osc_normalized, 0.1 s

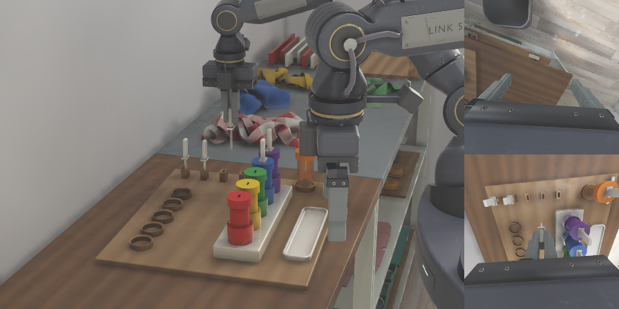R 548 -341 196, 0 -1 -100, -98 20 -1, 7. L 361 381 325, 0 0 -100, 0 100 0, 110. Base. Camera 416 1267 758, 8 -92 -37, -100 -7 -2

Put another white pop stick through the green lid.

[-0.045, 0.128, 0.060, 0.000, 0.000, 0.000, 0.89, 0.000, 0.000, 0.000, 0.000, 0.000, 0.000, -1.00, 0.000, 0.000, 0.000]
